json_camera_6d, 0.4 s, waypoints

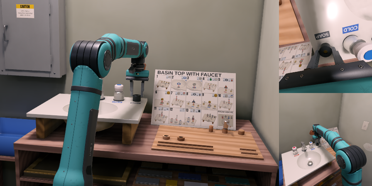R -13 5 1640, -4 98 21, -99 -6 10, 40. Base. Camera 1328, 3 -98 -21
{"arm": {"position": [-0.013, 0.005, 1.640], "rotation": [-0.110, 0.207, -0.972, -0.993, -0.059, 0.100], "gripper": 0.040}, "base": [0.000, 0.000, 0.000]}

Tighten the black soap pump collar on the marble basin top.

{"arm": {"position": [-0.011, 0.005, 1.640], "rotation": [-0.052, 0.209, -0.977, -0.998, -0.048, 0.043], "gripper": 0.053}, "base": [0.000, 0.000, 0.000]}
